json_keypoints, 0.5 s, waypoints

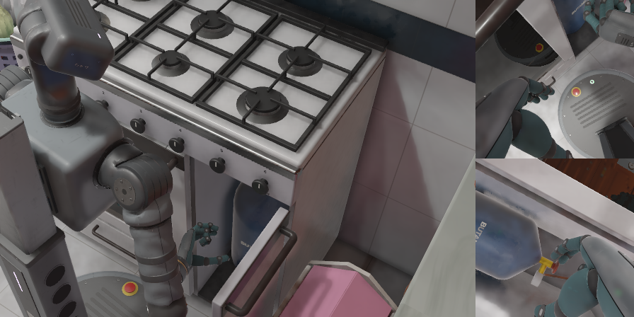R 302 -175 508, 83 -50 -24, 52 86 0, 74, tips 15 2 125, 24 91 126, 6 92 125, -10 40 66, -21 39 60. L 146 54 634, -55 -7 -83, -84 1 55, 96, tips 15 12 123, 21 -106 124, 4 -106 125, -13 -107 122, -28 -104 102. Camera -427 -754 1917, 53 39 -75, 62 -78 3
{"right": {"points": [202.3, -115.1, 536.3, 278.0, -215.5, 507.8, 326.4, -135.0, 508.0], "thumb": [15.2, 2.3, 124.5], "index": [24.0, 90.7, 125.6], "middle": [6.0, 91.8, 125.3], "ring": [-9.7, 39.9, 66.2], "little": [-21.0, 38.8, 59.6]}, "left": {"points": [212.1, 61.9, 733.9, 98.0, 54.1, 665.6, 195.0, 53.0, 602.0], "thumb": [15.0, 12.2, 123.0], "index": [21.1, -105.7, 124.2], "middle": [4.3, -105.9, 125.5], "ring": [-12.6, -106.9, 121.5], "little": [-28.2, -104.4, 102.2]}}

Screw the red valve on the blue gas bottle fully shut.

{"right": {"points": [385.4, -101.9, 559.5, 472.8, -196.3, 552.2, 513.6, -112.2, 552.5], "thumb": [15.2, 2.8, 124.8], "index": [24.0, 91.7, 125.6], "middle": [6.0, 90.8, 125.3], "ring": [-9.7, 40.7, 66.4], "little": [-21.1, 38.6, 59.8]}, "left": {"points": [212.3, 61.9, 733.7, 98.1, 54.1, 665.5, 195.1, 52.9, 601.9], "thumb": [15.0, 11.9, 123.1], "middle": [4.4, -105.9, 125.5]}}
